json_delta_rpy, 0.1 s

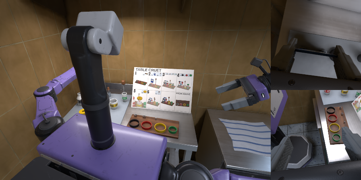R 378 -322 341, -7 84 -53, 98 15 11, 94. L 670 565 105, 50 11 -86, 21 -98 0, 69. Base. Camera -185 -207 648, 80 35 -48, 38 -92 -3

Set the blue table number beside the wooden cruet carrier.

{"left": {"position": {"x": -0.5, "y": -2.1, "z": 15.2}, "grip": 0.63}}
